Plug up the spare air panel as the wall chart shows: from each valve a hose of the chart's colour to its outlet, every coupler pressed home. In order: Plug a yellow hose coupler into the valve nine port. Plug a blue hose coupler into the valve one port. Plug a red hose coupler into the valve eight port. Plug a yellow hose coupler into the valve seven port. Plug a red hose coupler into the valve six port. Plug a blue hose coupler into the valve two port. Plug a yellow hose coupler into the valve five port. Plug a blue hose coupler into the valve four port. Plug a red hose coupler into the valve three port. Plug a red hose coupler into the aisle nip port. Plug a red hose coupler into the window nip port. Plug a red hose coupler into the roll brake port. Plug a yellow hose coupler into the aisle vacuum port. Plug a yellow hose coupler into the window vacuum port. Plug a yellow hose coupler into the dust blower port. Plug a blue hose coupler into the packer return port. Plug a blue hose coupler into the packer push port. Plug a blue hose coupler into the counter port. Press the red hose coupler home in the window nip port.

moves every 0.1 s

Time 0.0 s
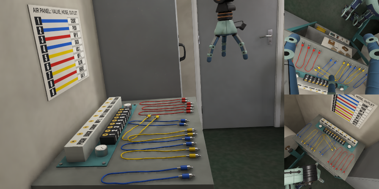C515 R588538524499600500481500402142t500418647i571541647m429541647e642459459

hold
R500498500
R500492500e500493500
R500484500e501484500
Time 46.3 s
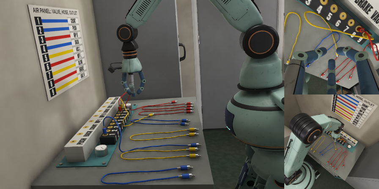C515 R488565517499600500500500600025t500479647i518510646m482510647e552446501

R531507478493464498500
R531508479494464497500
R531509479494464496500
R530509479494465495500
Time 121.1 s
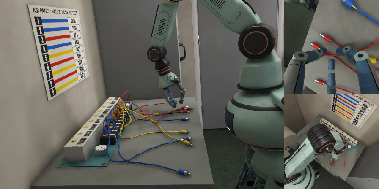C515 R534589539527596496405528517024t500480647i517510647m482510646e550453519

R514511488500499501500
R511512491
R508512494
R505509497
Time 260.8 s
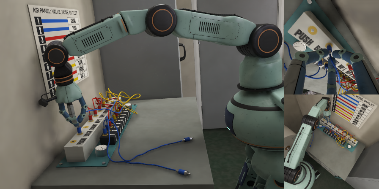C515 R435571465503599515478486597011t500484645i508506645m487508646e517495472

R501458493t500498501i508504501m495503501
R508458489499499500500t500496502i508504502m496503500
R517467485498497499500i506502501m497502500
R530485481497494499500m498500500
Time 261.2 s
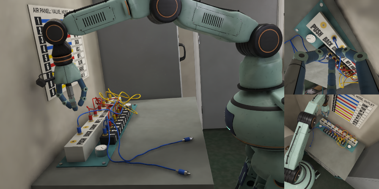C515 R440555460502599513475488596023t500481646i516510646m483511646e521485471

R543500477495490498500t500499500
R551508476492487498500t500499500
R551512476491485497500
R552514475491484496500
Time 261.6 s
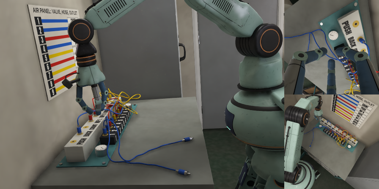C515 R461559448503600503455499590024t500480646i517510646m482510646e534464469

R551515476492484496500
R550516476492484496500
R550518476491484495500
R549520477492484494500
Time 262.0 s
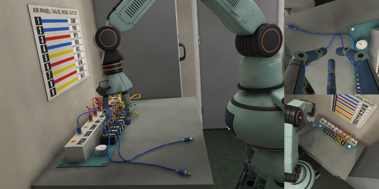C515 R484567436509599492435512575024t500480646i517510646m482510646e543455468

R549522476492484494500
R547525476493485493500
R545527478494486493500
R539527481495489495500
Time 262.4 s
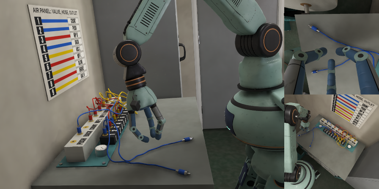C515 R504578425520597486422524558024t500480646i517510646m482510646e545455463

R533526484497493496500
R524521488498496498500
R516517491
R509510496
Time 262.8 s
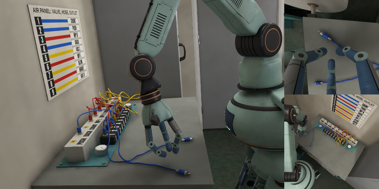C515 R513586420523596485420527553024t500480646i517510646m482510646e544457458

hold
hold
hold
R504505494500501499500
R508510487500502499500
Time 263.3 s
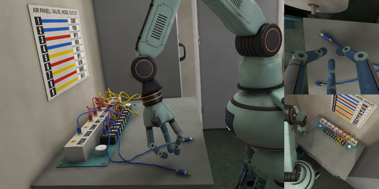C515 R514587419523596484420528554024t500480646i517510646m482510646e544458457

R510512485500503500500
R510512487500503500500
R508512489
R505512493
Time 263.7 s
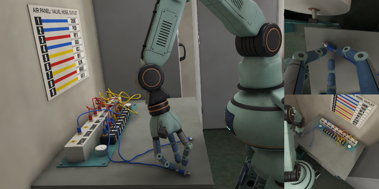C515 R518593413523596484422528556024t500480646i517510646m482510646e543461452

R502510496
R502507498
R503504498
R503502498
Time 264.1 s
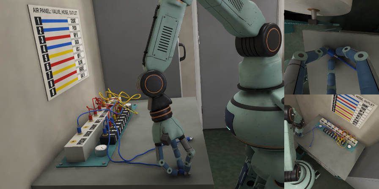C515 R519596412523596484422528556024t500480646i517510646m482510646e543463450

R503502498
R503503498
R502503498
Rt500499501
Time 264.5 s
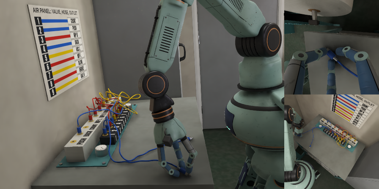C515 R520596411523596484422528556024t500480646i517510646m482510646e543464449

hold
Rt500499501
hold
hold
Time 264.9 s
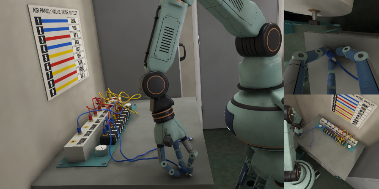C515 R520596410523596483422529556025t500479647i517510646m482510646e543464449

Ri497498500m504498500
hold
Ri497498501
Ri496498500m504498500
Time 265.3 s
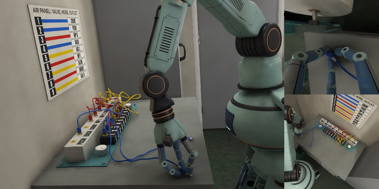C515 R520596410523596483422529556020t500479647i514508646m485508646e543464449

Ri496498500m504498500
Ri495497500
Ri496498500m504498500
Rt500505498i494497497m506497497
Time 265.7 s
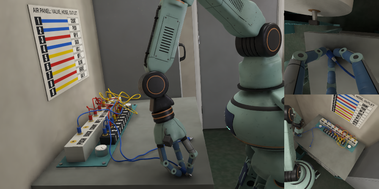C515 R520596411523596483422529556016t500479647i511506647m488507647e543464449

Rt500507497i493496495m507496496
hold
R500500500t500507497i492495495m507496495
R500496501t500508497i491495495m508495495
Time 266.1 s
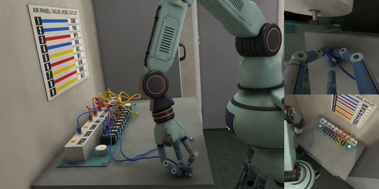C515 R520596410523596483422529556013t500480646i510506646m489506646e543464449

R500491501i490494494m509494495
R500486500t500508497i489495494m510494495
R500482500i489494493m511494494
R500477500t500508497i488494493m512494493
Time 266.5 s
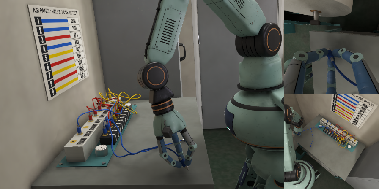C515 R520589411523596484422528556010t500483645i509505645m490505645e546460451

R500481500t500509496i487494492m513493492
Rt500510496i486494492m514493492
Rt500510495i485493491m514492491
R499500499t500511495i484492490m515492490
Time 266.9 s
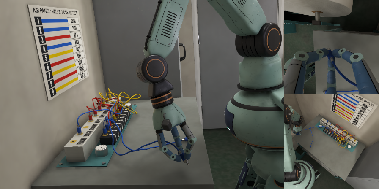C515 R520586411523596484422528556009t500483645i509505645m490505645e548457453

Rt500512494i483492489m516491489
Ri482491489m517491489
Rt500513493i482491488m518490488
R500499501t500514493i481491487m519490487
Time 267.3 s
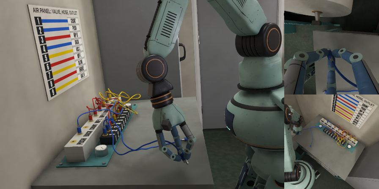C515 R520586411523596484422528556009t500483645i509504645m491505645e548457453

R496491505500499501500t500515492i480490486m520489486
R491482511501497501500t500514493i481491487m519489487
R485473518502491502500t500513493i482491488m518490488
R480468522502483505500t500512494i483492489m517491489
